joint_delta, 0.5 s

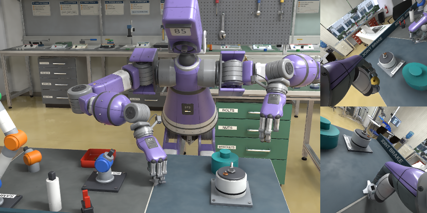R joints 109 44 -82 109 61 -58 31, 549 -64 17, 0 0 -100, 78 62 0, 11, tips 15 27 124, 15 64 125, 7 44 72, -10 41 64. L joints 149 80 -102 124 82 -65 31, 485 276 149, 0 0 -100, -96 27 0, 21, tips 15 -28 124, 23 -65 125, 6 -64 125, -10 -43 56. Torso joints 306. Base. Camera 1545 90 558, -95 -14 -29, -14 99 -1

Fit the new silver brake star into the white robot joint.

R571499540507590433474489t501515496i502486496m500500495r500500496 L501500501500501499500485t500487496i499506498m501507497r500501500 B500500500
